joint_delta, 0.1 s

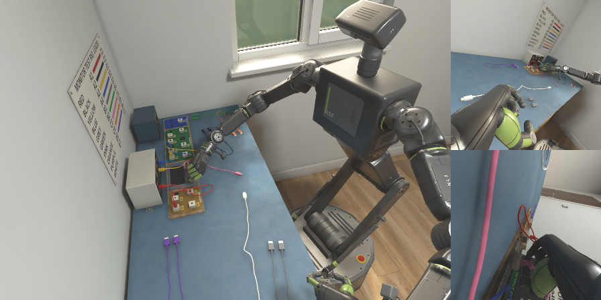R joints 32 44 -43 77 90 -15 -108, 643 -285 37, 86 -18 -48, 24 97 5, 1, tips 16 35 106, 18 58 110, 7 46 63, -11 43 56, -22 42 51. L joints 49 59 -51 52 139 -92 -32, 442 364 136, -50 -71 -50, -82 57 0, 16, tips 17 -25 106, 17 -68 108, 6 -44 74, -10 -40 66, -22 -39 60. Torso joints 428. Base. Camera 787 587 898, -28 -71 -65, -90 43 -9

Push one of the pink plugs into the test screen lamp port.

R526521456516407505607499t507522486i506476481m500500500r500500500l501499501 L498502501502501500499501t500501500i499499499m500500500r500500500l501500500
